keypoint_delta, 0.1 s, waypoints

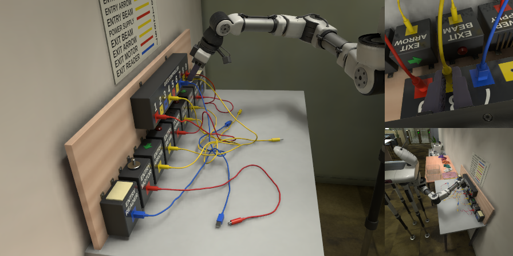R -38 435 1233, -52 85 12, -23 0 -97, 11. Base. Camera 643, -4 47 88, 100 8 0

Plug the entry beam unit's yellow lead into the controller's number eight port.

R492500503497500487503500509 B500500500
